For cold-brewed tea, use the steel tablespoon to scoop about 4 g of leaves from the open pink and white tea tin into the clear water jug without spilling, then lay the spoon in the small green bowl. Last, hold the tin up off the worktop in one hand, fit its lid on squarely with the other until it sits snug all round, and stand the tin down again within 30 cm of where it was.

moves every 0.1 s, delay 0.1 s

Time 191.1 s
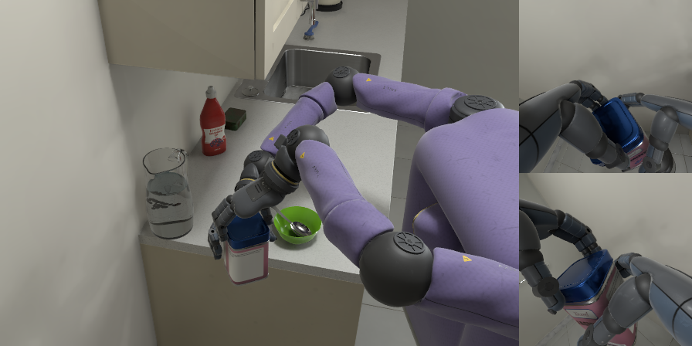C536 R495676439535535413407501463082t517485602i526595605m507595605e552639536 L495660439494599512592501539076t516506606i526414607m507414607e546619369

Ri500501500m500501500
hold
hold
R501499498t500503502i500495501m500495501
Rt500503502
Rt500504502
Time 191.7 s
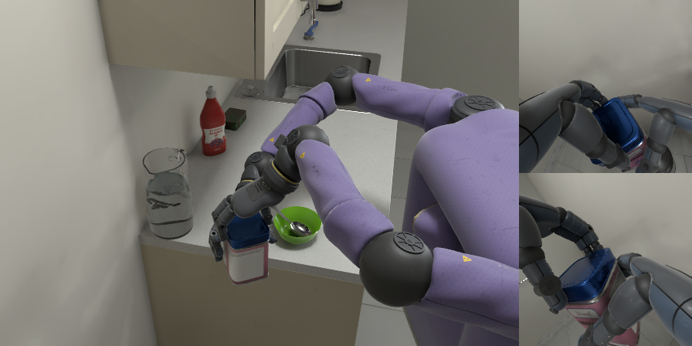C536 R495676438535535413407501463082t517487603i526592606m507592606e551638535 L495660439494599512592501539076t516506606i526414607m507414607e546619369

Rt501500500i500493501m500493501
Rt500499499
R501498499t500499500i500495500m500495500
Rt500502501i500501500m500501500
Rt500518505i500493500m500497500
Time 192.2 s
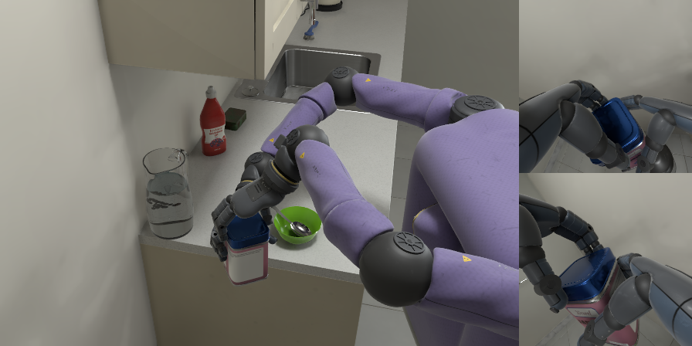C536 R495676438535535413407500463082t517485603i526586607m507586607e551638535 L495660438494599512592501539076t516506606i526414607m507414607e546619369

Rt501530505i500483500m500491500
Rt501537503i500475498m500486500
Rt501530501i500474498m500485500
Rt501526501
hold
Ri500474498
hold
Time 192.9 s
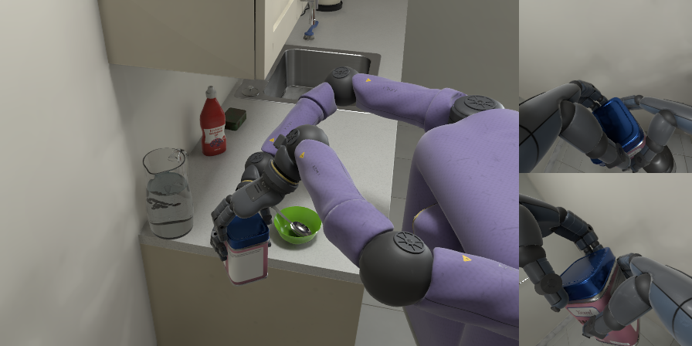C536 R495676438534535413407500464069t517499606i526584607m507584607e551639536 L495660438494599512592501540076t517506606i526414607m507414607e546619370

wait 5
L503499499t500484502i500513500m500507500
Lt500501500i500501500m500501500
Lt500502499i500498500m500498500
Lt500504499i500496500m500496500
Lt500508497i500490497m500490497
Lt500512494i500487494m500487494
Lt500509495i500490495m500491495
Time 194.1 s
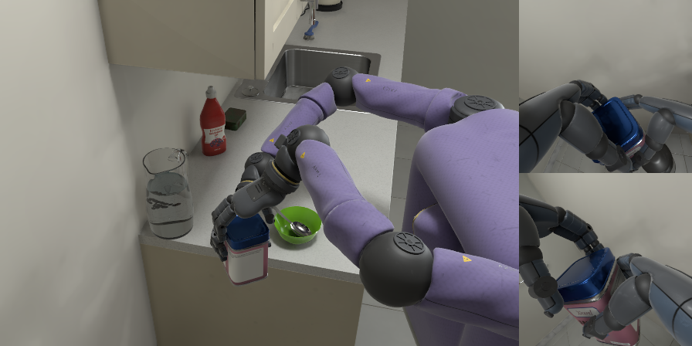C536 R495676438534535413407500463069t516499606i526584607m507584607e551639535 L495660439494599512592501539083t517511604i526408606m507408606e546619369

Li500496498m500497498
Lt501501499
Rt502524501i500474498m500485500 Lt502501499i500501500
Lt502501500
hold
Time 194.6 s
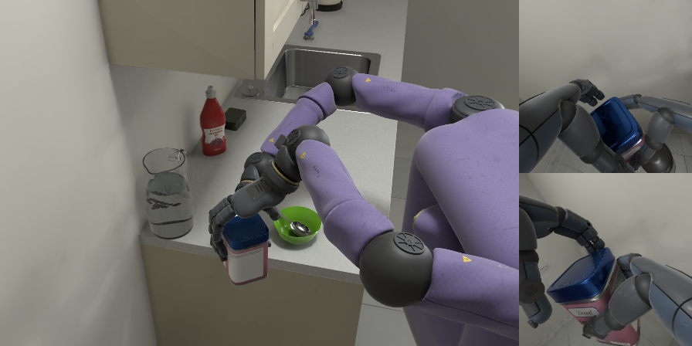C536 R495676438535535413407501463069t516499606i526584607m507584607e551638535 L495660438494599512592501539083t518519600i526400602m507400602e546619369

Lt499500500
Lt497499500
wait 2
L501497499
L501494499
L502489498
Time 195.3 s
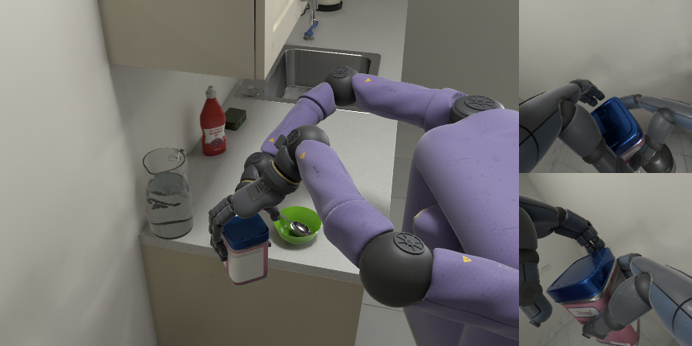C536 R495676438535535413407501463069t517499606i526584607m507584607e551638535 L495660438494599512592501539083t517518600i526400602m507400602e546618369

L503484496
R502498502 L504480491500502502500
R503498507500502500500 L505478484499505504500
R504498515500504501500 L507480475497508506500
R505498525500505501500t502523501i500473498 L508484467496509507500
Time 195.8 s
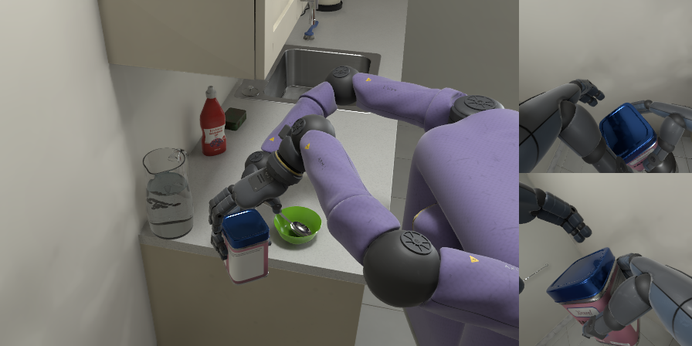C536 R495676440534535413407501464069t517499606i526584607m507584607e552638537 L496652435492599512593504536083t516518600i526400602m507400602e546615365

R507498534499507500500 L509490462496510508500e504492454
R508499541499509500500 L509495459497511508500e507493450
R509499544499509501500 L509499457497511508500
R509500544499510501500 L509503457496510508500
R509501544499511500500 L508505457496510508500
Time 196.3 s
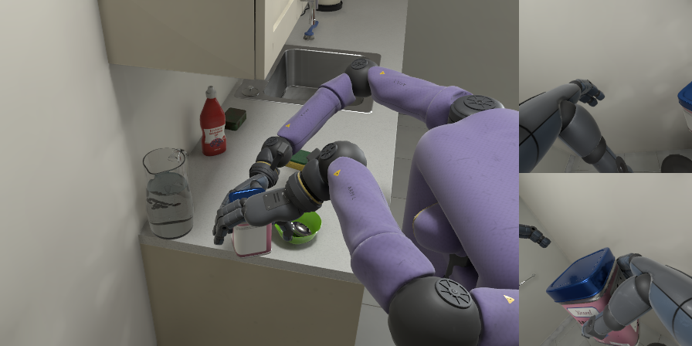C536 R498676459521534408403499478069t517499606i526584607m507584607e566639549 L499648415479597508597520516083t516518600i526400602m507400602e549611340

R509501545500512500500 L508505457496510508500
R509501545500512500500 L509505457497510508500e522509452
R509502544500512501500 L509505457497510508500e526509454
R509503544500513501500 L508504460497510507500
R509503544500514500500 L507504464497509506500
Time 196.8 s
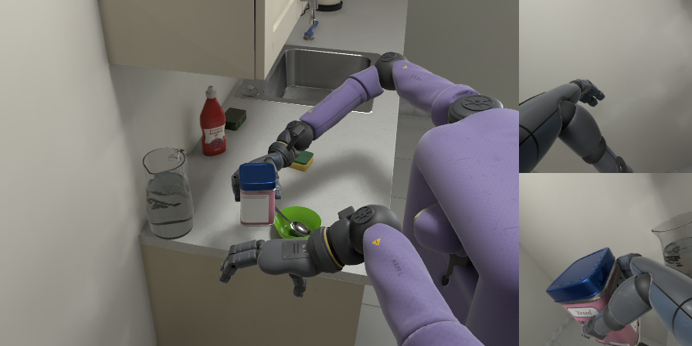C536 R501678484500534406400499500069t517499606i526584607m507584607e586639559 L503651392465593507593535496083t516518600i526400602m507400602e560615313

R509503544500514500500 L506503472497507505500
R509504543500514500500t501522502 L505501481498504504500
R509506543500514500500 L503500490499502502500
R509507544500514500500 L501500495
R508507543500515501500
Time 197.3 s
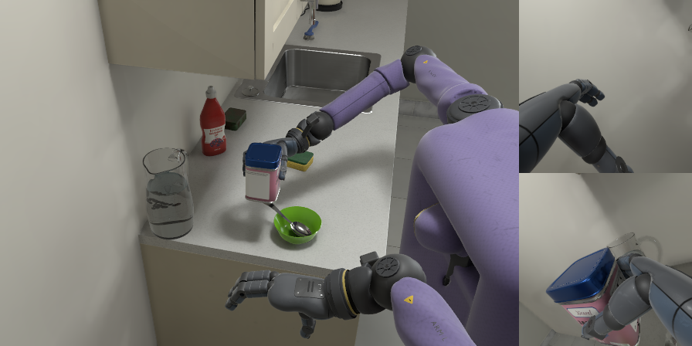C536 R505681508475534409403499526070t517498606i526584607m507584607e602637563 L505652379458590507589543484083t516518600i526400602m507400602e571620300

R508508543500515501500
R508511542500515500500
R508514540500515500500
R508517536500513500500e508506500 Le499499501
R507520532500512500500
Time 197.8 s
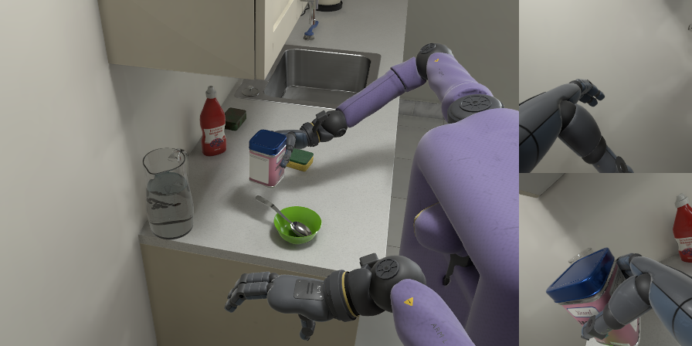C536 R508688532451534419414499551070t517498606i526584607m507584607e611636563 L505653379458591507589542484083t516518600i526400602m507400602e571620300

R505521524500509500500
R503522516500506500500
R502521510500504501500
R502518505500503501500
R502513502 L502499499
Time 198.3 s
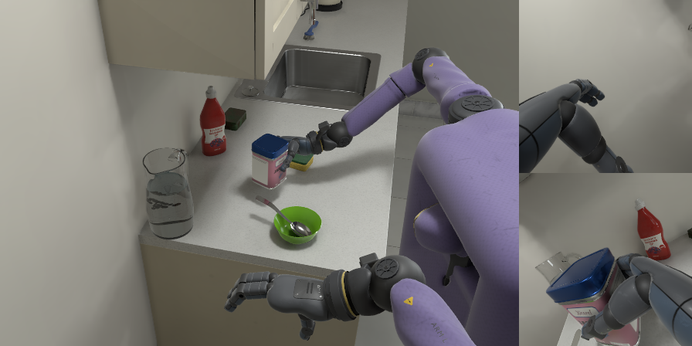C536 R509700544440533428423498563070t517498606i526584607m507584607e608638563 L505653379458591507589542484083t516518600i526400602m507400602e571620300

R502507501
R502503500
R501500500
hold
Rm500484501
